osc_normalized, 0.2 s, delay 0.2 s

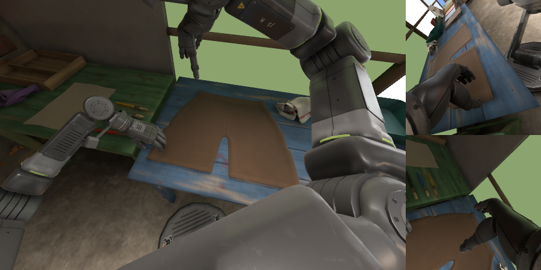R 492 -150 1107, 0 0 -100, 100 0 0, 96, tips 15 -12 123, 21 106 124, 4 106 125, -13 107 122, -28 104 102. L 412 50 845, 0 0 -100, 46 89 0, 53, tips 15 -14 125, 21 -82 126, 4 -82 125, -12 -82 121, -28 -84 109. Base. Head -22 52. Camera 97 -28 1333, 51 -23 -83, -37 -93 3

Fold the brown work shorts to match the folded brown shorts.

[0.000, 0.000, 0.000, 0.000, 0.000, 0.000, -1.00, 0.000, 0.000, 0.000, 0.000, 0.000, 0.000, 0.000, 0.000, 0.000, 0.000, 0.000, 0.000, 0.000, 0.000, 0.000, -0.009, -0.021, -0.026, 0.000, 0.000, -0.078, -0.09, 0.000, 0.029, 0.003, 0.000, -0.010, 0.000, 0.000, 0.000, 0.000, 0.000, 0.000, 0.000, 0.000, 0.000, 0.000, 0.000, 0.000, 0.000, 0.000, 0.000]
